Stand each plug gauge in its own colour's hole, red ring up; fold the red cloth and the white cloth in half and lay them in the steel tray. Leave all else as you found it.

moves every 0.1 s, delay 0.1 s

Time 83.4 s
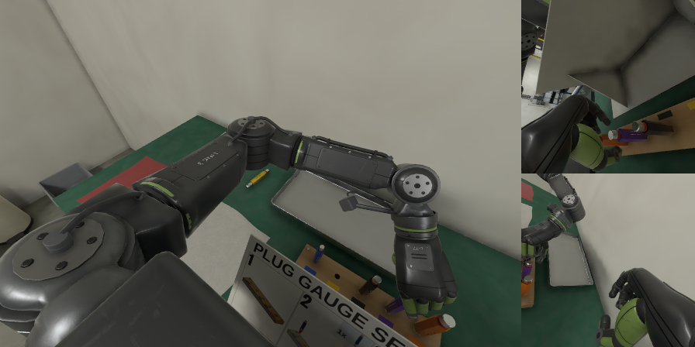C547 R630574260496598517478483596017t517524606i517569607m506543574r490540566l478539559e615552162 L570617278537592485529504596023t514480624i515427625m506457574r490460566l479460559e494572336

hold
hold
L499499500
hold
Lt501503501i500496501
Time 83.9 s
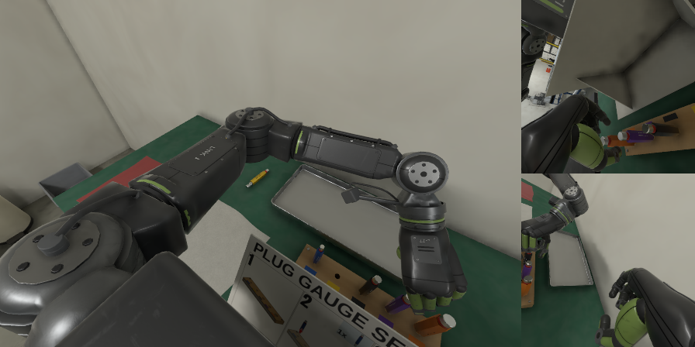C547 R630574260496598517478483596017t517524606i517569607m506543574r490540566l478539559e615552162 L570611278537592485529504596023t514480624i515427625m507457574r490460566l479460559e494568337

Lt500513502i499485502
Lt500524501i500475500
Lt500527498i500474497
Lt500519497
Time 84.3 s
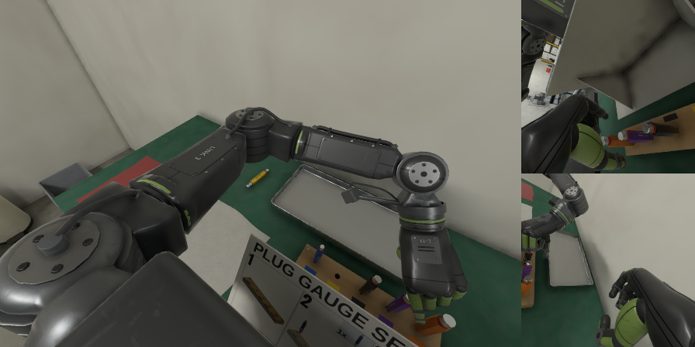C547 R630574260496598517478483596017t517524606i517569607m506543574r490540566l478539559e615552162 L570611278537592485529504596052t515498626i514406627m506457574r490460566l479460559e494568337

Li501493498
hold
hold
L492500511500497501500t501495501i500505501
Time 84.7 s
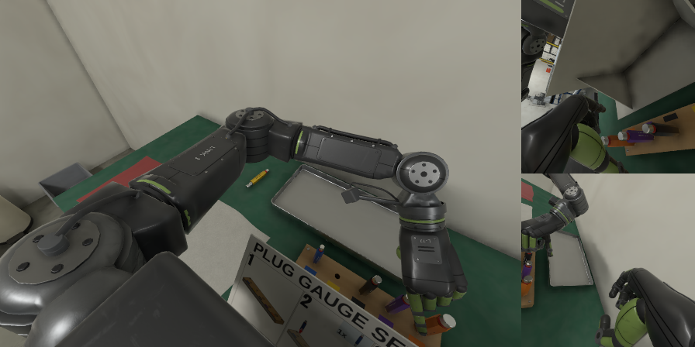C547 R630574260496598517478483596017t517524606i517569607m506543574r490540566l478539559e615552162 L570611278537592485529504596071t515511623i515395624m506457574r490460566l479460559e494568337

L484501523500493502500t501488501i500511501
L476503537500489503500t501486500i500514501
L471504546500487503500t500488496i500513494e456499515
L468504550499486503500t500489490i500513487e453497513
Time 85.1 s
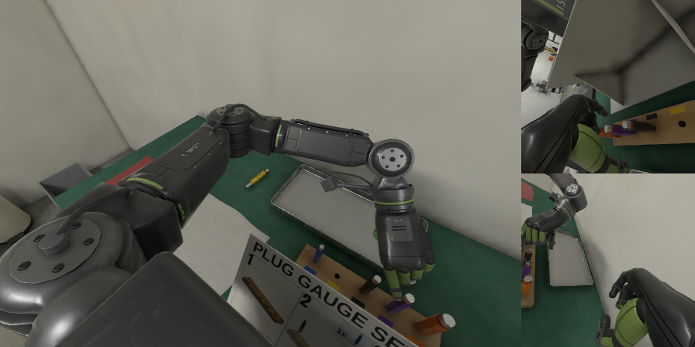C547 R630574260495598517478483596017t517524606i517569607m506543574r490540566l478539559e615552163 L562612291535593490516505599051t516498624i515408625m506457574r490460566l479460559e484569341

L468504550499486504500t500488483i501511483e455498509
L469504550500486505500t500490486i501510488e459499505
L469504550500485504500t501488492i501509495e460496503
L469505550500485504500t500497499i500501499m500500499
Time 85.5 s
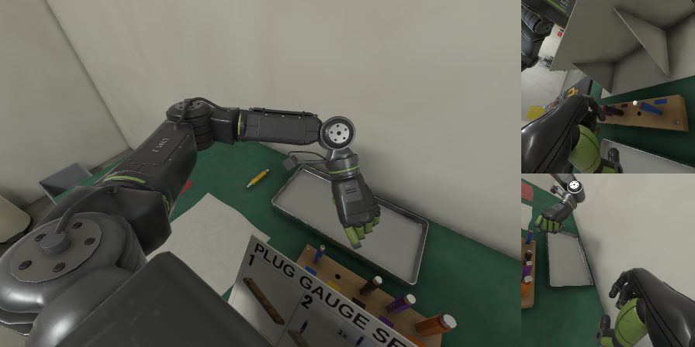C547 R630574260496598517478483596017t517524606i517569607m506543574r490540566l478539559e615552162 L549615313532595496494506600028t516484608i516424608m506457574r490460566l479460559e464568345

L469505550500486504500t500496499i500504500m499500500
L469504550500486504500t500498499
L469506550500486504500
L470508548500486504500t500498500i500501500e480498497
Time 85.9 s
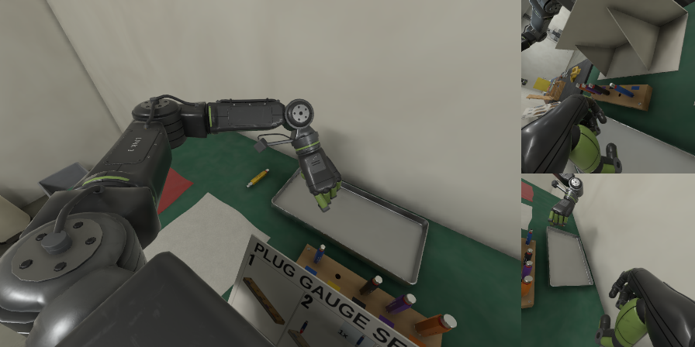C547 R630574260496598517478483596017t517524606i517569607m506543574r490540566l478539559e616552162 L535617336527596502472506596020t516478606i517429608m506457574r490460566l479460559e448567344

L472509545500487504500t500498500i501504499m501500499e483495497
L473510543500488504500t500499500i500501500m501500500
L475512542500488504500i500499500
L476514540501488503500
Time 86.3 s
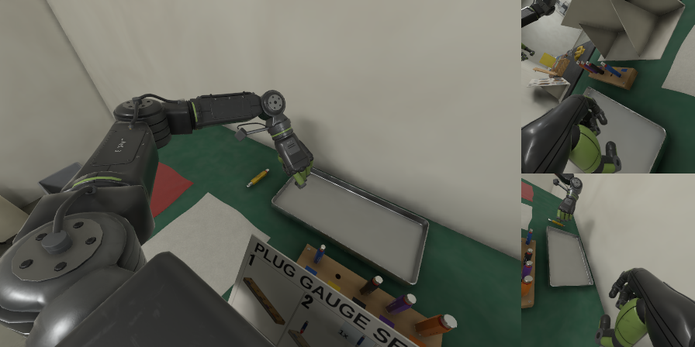C547 R630574260496598517478483596017t517524606i517569607m506543574r490540566l478539559e616552162 L523621356520598506453504588017t516476606i517431607m506457574r490460566l479460559e440567343

L476515538501489503500
L477517536500490503500
L479518534500490503500
L480519533500490503500e509504501
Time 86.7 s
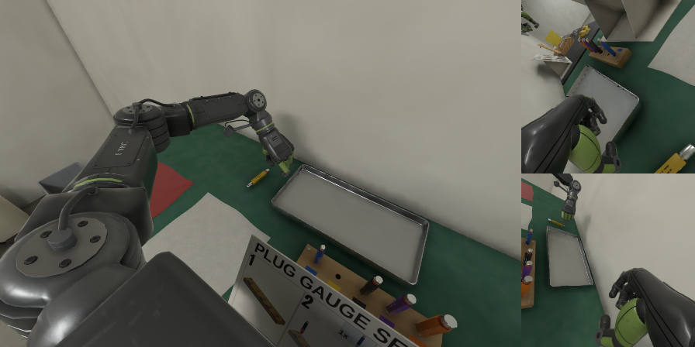C547 R630574260496598517478483596017t517524606i517569607m506543574r490540566l478539559e616552162 L513629373515599508439502579018t516476606i517429607m507457574r490460566l479460559e439569342

L480519532501491503500e512505502
L484515526501493502500e512504502
L489510517501495501500e510505502
L494504509501497501500
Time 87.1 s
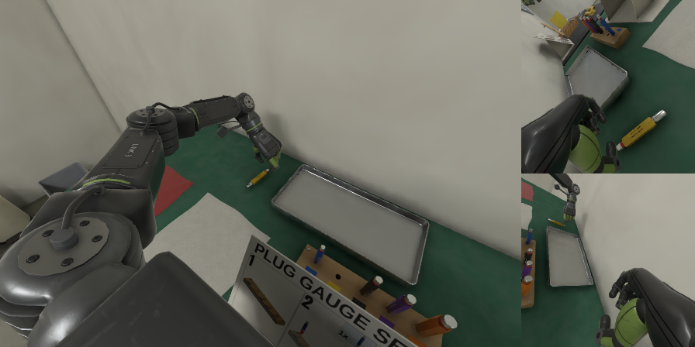C547 R630574260496598517478483596017t517524606i517569607m506543574r490540566l478539559e616552162 L505637386510599510430500571018t516476606i517429607m507457574r490460566l479460559e444571343

hold
hold
hold
hold
hold
